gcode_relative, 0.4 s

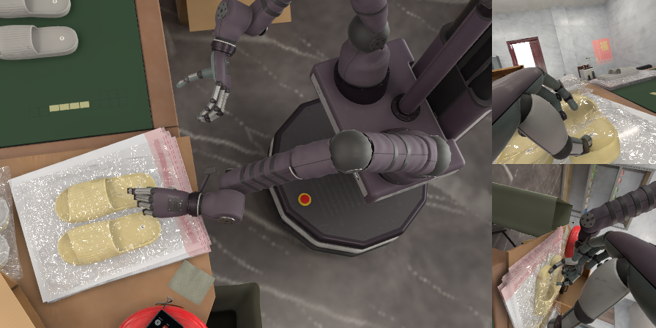R 594 -163 913, 85 18 -49, -22 98 -2, 98, tips 15 -14 139, 21 98 140, 4 98 140, -12 99 136, -28 101 120. L 794 1 828, 49 -55 -67, -78 5 -62, 27, tips 15 -12 140, 15 -72 140, 6 -35 80, -9 -32 70, -22 -32 63. Camera 900 505 2547, -22 -26 -94, -93 36 11

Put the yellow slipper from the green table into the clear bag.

T1 G91 G1 X0.0 Y0.0 Z0.0 A0.0 B0.0 C0.0 S98.1
T2 G91 G1 X2.0 Y0.0 Z-1.7 A0.0 B0.0 C0.0 S16.6
T2 M100 (thumb) 0.1 -4.8 0.0
T2 M100 (index) 0.0 5.5 0.0
